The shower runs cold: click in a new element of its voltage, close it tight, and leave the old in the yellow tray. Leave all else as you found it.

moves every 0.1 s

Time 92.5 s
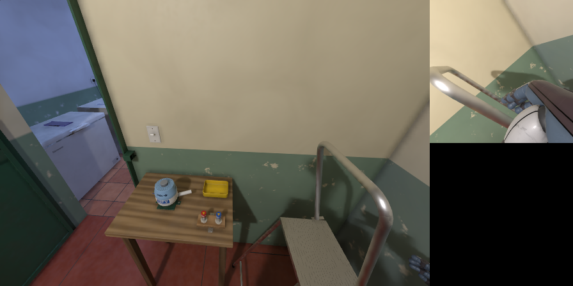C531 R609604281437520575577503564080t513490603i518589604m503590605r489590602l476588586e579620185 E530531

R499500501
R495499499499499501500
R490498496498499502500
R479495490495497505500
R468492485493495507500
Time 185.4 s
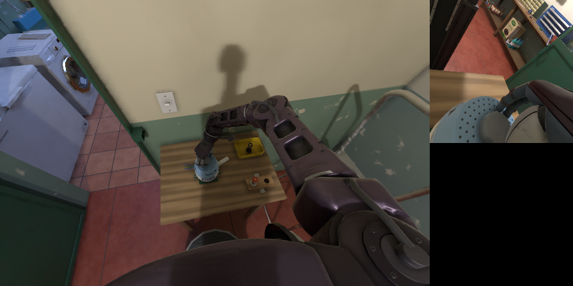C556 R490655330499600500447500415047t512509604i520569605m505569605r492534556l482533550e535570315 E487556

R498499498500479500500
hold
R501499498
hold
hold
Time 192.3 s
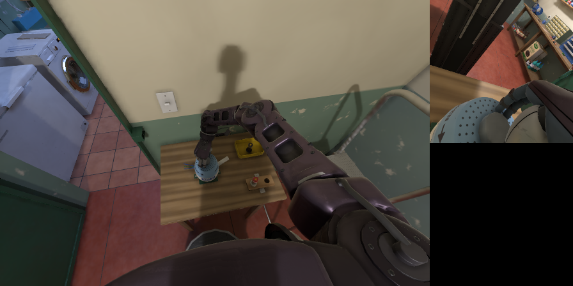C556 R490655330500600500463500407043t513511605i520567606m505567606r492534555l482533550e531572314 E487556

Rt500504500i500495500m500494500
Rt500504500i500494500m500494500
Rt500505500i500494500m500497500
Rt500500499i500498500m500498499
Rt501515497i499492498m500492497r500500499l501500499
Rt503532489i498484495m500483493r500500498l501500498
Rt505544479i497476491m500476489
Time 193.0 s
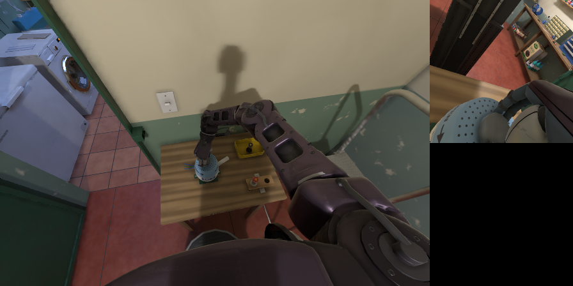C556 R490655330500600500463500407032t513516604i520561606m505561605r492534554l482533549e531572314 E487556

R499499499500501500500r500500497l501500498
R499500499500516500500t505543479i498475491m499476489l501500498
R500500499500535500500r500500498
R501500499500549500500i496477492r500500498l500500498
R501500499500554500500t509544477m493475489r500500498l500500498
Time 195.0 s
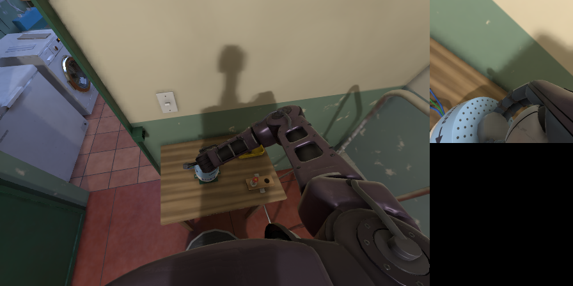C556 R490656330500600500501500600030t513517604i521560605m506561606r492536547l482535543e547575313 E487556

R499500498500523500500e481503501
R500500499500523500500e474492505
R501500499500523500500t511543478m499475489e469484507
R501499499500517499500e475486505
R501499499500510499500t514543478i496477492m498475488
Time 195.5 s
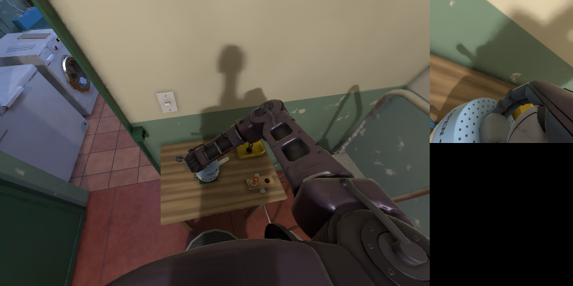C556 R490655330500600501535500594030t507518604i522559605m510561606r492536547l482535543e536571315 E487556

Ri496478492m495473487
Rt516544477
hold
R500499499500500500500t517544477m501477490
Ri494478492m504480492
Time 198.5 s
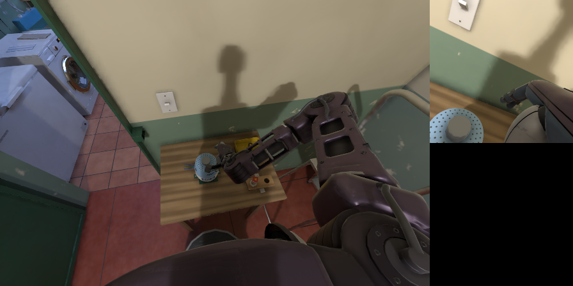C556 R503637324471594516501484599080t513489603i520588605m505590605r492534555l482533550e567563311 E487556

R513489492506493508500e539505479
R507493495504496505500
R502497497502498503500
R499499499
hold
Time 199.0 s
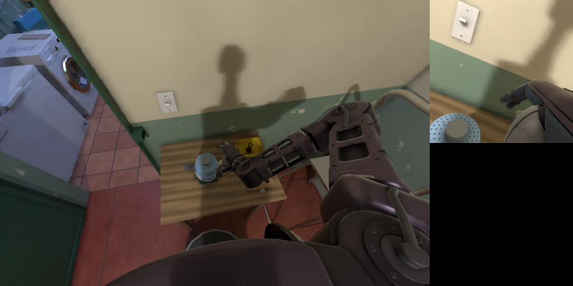C556 R505634322463591518497479598080t513489603i520588605m505590605r492534555l482533550e578565306 E487556

hold
hold
hold
hold
hold
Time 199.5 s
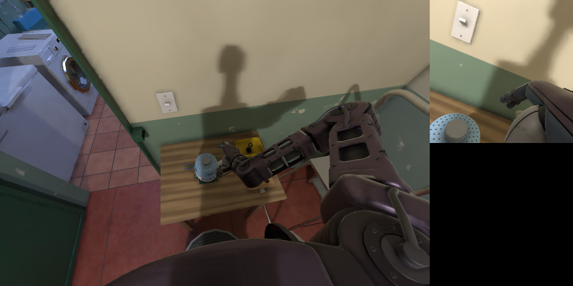C556 R505634322463591518497479598080t513489603i520588605m505590605r492534555l482533550e578565306 E487556

Ri500501500
hold
hold
hold
hold
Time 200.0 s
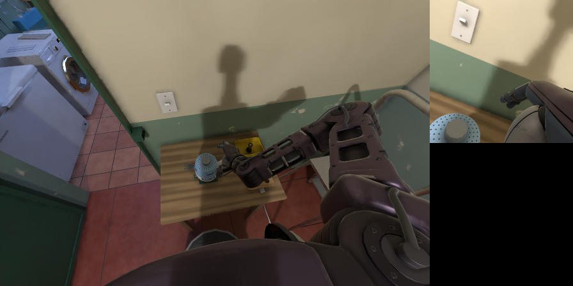C556 R505634322463591518497479598080t513489603i520589604m505590605r492534555l482533550e578565306 E487556

done
